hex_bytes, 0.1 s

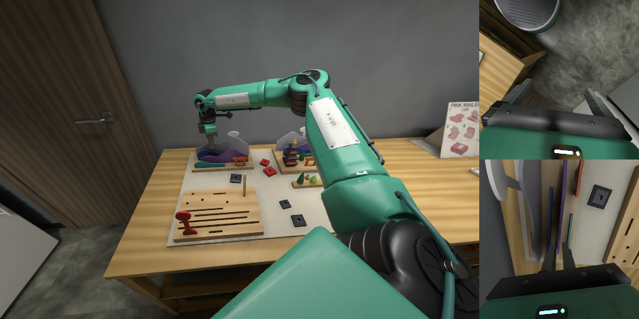R -131 424 628, 0 100 1, 33 1 -94, 13. L -513 311 20, 0 100 0, -82 0 -57, 110. Base. Head -34 39. Camera 566, 0 63 77, 100 0 0

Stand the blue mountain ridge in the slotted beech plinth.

82179B85F80880B8D5E0F800800800800800800000800800800800800
